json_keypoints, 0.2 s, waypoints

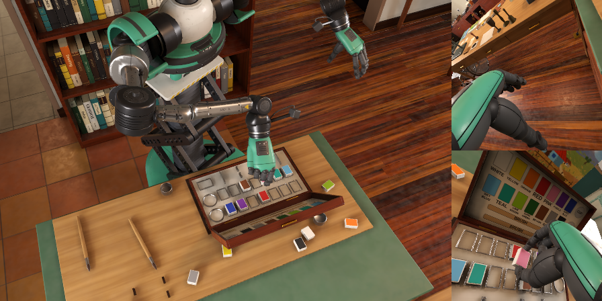R 525 -161 92, 0 0 -100, 77 -63 0, 17, tips 15 24 124, 15 68 125, 7 45 62, -10 43 56, -22 41 51. L 449 342 148, 1 0 -100, -100 -1 -1, 96, tips 15 12 123, 21 -106 124, 4 -106 125, -13 -107 122, -28 -104 102. Base. Camera 903 -722 1075, -42 44 -79, 72 69 0
{"right": {"points": [524.8, -161.0, 212.4, 510.6, -149.3, 92.4, 539.2, -172.9, 92.4], "thumb": [15.3, 24.3, 124.2], "index": [15.5, 67.8, 125.5], "middle": [6.7, 44.8, 62.3], "ring": [-10.0, 43.5, 56.2], "little": [-21.7, 41.3, 51.2]}, "left": {"points": [447.8, 341.8, 268.3, 390.7, 341.9, 147.9, 506.7, 342.5, 148.8], "thumb": [15.1, 12.0, 123.1], "index": [21.1, -105.7, 124.2], "middle": [4.0, -106.2, 125.3], "ring": [-12.5, -106.9, 121.6], "little": [-28.1, -104.4, 102.2]}, "base": [0.0, 0.0, 0.000]}

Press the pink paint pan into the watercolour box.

{"right": {"points": [527.3, -185.1, 209.0, 518.0, -179.6, 89.0, 536.8, -190.7, 89.0], "thumb": [16.2, 39.7, 120.3], "index": [17.4, 52.7, 121.5], "middle": [6.7, 44.8, 62.2], "ring": [-10.2, 43.7, 56.1], "little": [-21.1, 40.7, 51.9]}, "left": {"points": [447.8, 341.9, 267.9, 390.7, 342.1, 147.4, 506.7, 342.7, 148.3]}}
